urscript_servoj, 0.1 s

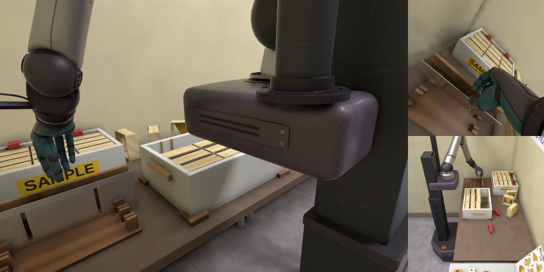R joints -61 44 -3 113 88 -27 -40, 367 357 932, 0 0 -100, 99 12 0, 16, tips 15 31 124, 21 62 126, 4 62 125, -12 63 122, -28 65 109. Torso joints 796. Base. Camera -186 383 1145, 75 -59 -31, -63 -78 -5
servoj([-1.0678, 0.7734, -0.0439, 1.9670, 1.5279, -0.4679, -0.7022])
rq_move(213)
set_thumb([0.015, 0.031, 0.124])
set_index([0.021, 0.062, 0.126])
set_middle([0.004, 0.062, 0.125])
set_ring([-0.012, 0.063, 0.122])
set_little([-0.028, 0.065, 0.109])
set_torso([0.796])
set_base([0.000, 0.000, 0.0000])

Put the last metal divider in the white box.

servoj([-1.0788, 0.8641, -0.0481, 1.9381, 1.4197, -0.4723, -0.5666])
set_index([0.021, 0.062, 0.125])
set_ring([-0.012, 0.062, 0.122])
set_little([-0.028, 0.064, 0.109])
set_base([0.000, 0.000, 0.0001])
